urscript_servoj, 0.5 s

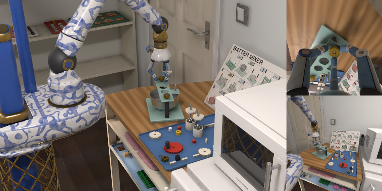R joints -11 33 -5 103 3 44 19, 520 56 927, 0 -1 -100, 97 -25 1, 37, tips 0 -26 146, 23 13 146, -23 13 147. Torso joints 564. Base. Camera -266 -1564 1753, 35 82 -45, 91 -41 -4
servoj([-0.1951, 0.5752, -0.0860, 1.8052, 0.0504, 0.7613, 0.3374])
rq_move(189)
set_thumb([0.000, -0.026, 0.146])
set_index([0.023, 0.013, 0.146])
set_middle([-0.023, 0.013, 0.147])
set_torso([0.564])
set_base([0.000, 0.000, 0.0000])

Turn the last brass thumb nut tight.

servoj([-0.0026, 0.5816, 0.1585, 1.8017, -0.1329, 0.7688, -0.6158])
rq_move(190)
set_base([0.000, 0.000, 0.0002])
